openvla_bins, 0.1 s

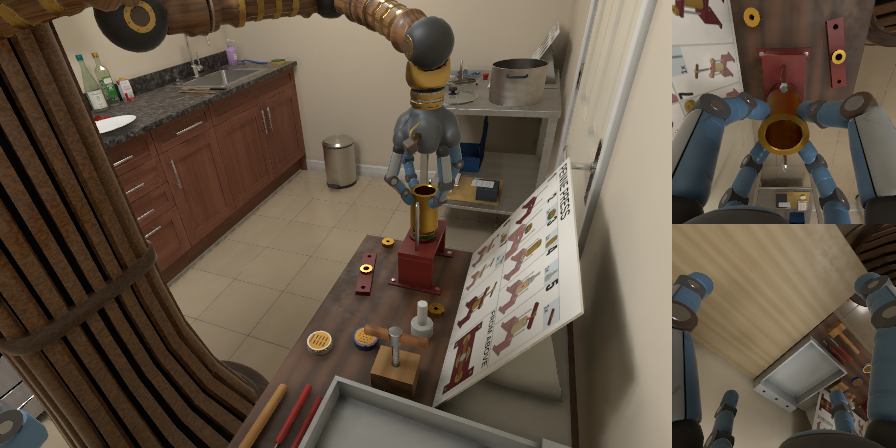R -246 188 164, 9 84 53, 43 -52 74, 195, tips 0 -110 179, 109 0 179, 0 109 179, -109 0 179. L 182 -64 803, 10 84 53, -93 26 -24, 51, tips 0 35 178, 35 0 178, 0 -35 177, -35 0 177. Camera 590, -10 -84 -53

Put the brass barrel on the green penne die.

128 128 128 128 128 128 255 128 128 128 128 128 128 128 128 128 128 128 128 128 129 128 128 128 128 46 128 128 128 128 128 128 128 128 128 128 128 128
